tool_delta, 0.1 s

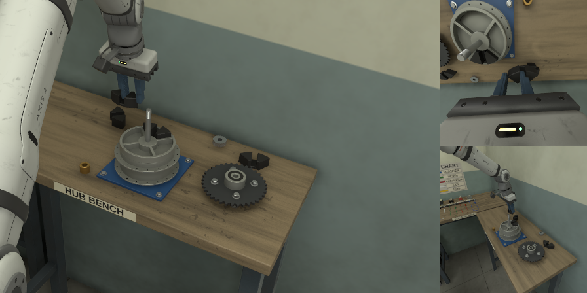R -125 622 1021, 7 98 20, -94 0 34, 26. Camera 1581, 6 59 81, 99 -11 0

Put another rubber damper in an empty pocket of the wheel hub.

R548496476501501503494
